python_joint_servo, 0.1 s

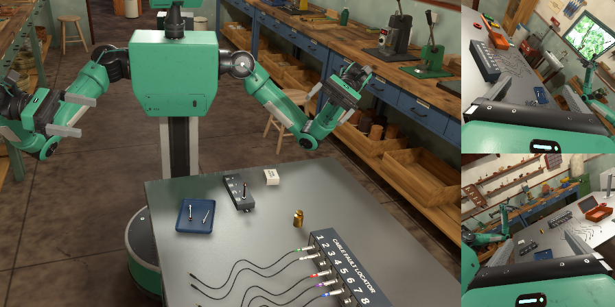R joints 61 28 -13 81 -70 87 -30, 674 -194 381, 7 98 -17, 97 -10 -20, 110. L joints 20 45 36 113 -82 87 4, 515 456 328, 70 -68 -24, -54 -71 46, 110. Torso joints 606. Camera 1544 65 792, -85 9 -51, 9 100 4
right.servo_j([1.067, 0.490, -0.229, 1.410, -1.214, 1.523, -0.531])
right.gripper.move(0.110)
left.servo_j([0.358, 0.779, 0.624, 1.972, -1.434, 1.523, 0.067])
left.gripper.move(0.110)
torso.move(0.606)

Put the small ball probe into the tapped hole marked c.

left.servo_j([0.410, 0.782, 0.504, 1.993, -1.502, 1.502, 0.135])
